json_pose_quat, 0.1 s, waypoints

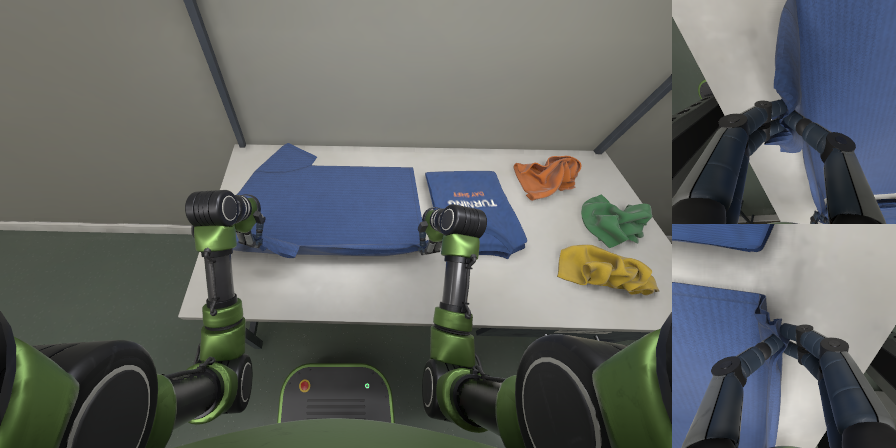R 496 -269 879, -5 0 -100, -98 -20 5, 0, tips 0 -9 145, 12 4 147, -12 5 147. L 480 220 957, -3 0 -100, 95 -32 -3, 0, tips 0 8 145, 12 -4 146, -12 -4 146. Base. Head 0 57. Camera 102 0 1622, 54 0 -84, 0 -100 0
{"right": {"position": [0.496, -0.269, 0.879], "rotation": [0.015, 0.775, -0.631, -0.018], "gripper": 0.000, "thumb": [0.000, -0.009, 0.145], "index": [0.012, 0.004, 0.147], "middle": [-0.012, 0.005, 0.147]}, "left": {"position": [0.480, 0.220, 0.957], "rotation": [0.008, -0.811, -0.585, 0.012], "gripper": 0.000, "thumb": [0.000, 0.008, 0.145], "index": [0.012, -0.004, 0.146], "middle": [-0.012, -0.004, 0.146]}, "base": [0.000, 0.000, 0.000], "head": [0.001, 1.000]}

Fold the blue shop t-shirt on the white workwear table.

{"right": {"position": [0.496, -0.270, 0.878], "rotation": [0.014, 0.775, -0.632, -0.017], "thumb": [0.000, 0.019, 0.127], "index": [0.012, -0.019, 0.133], "middle": [-0.012, -0.020, 0.133]}, "left": {"position": [0.479, 0.221, 0.958], "rotation": [0.007, -0.811, -0.585, 0.011], "thumb": [0.000, -0.020, 0.128], "index": [0.012, 0.019, 0.133], "middle": [-0.012, 0.017, 0.134]}, "base": [0.000, 0.001, 0.000], "head": [-0.008, 1.002]}
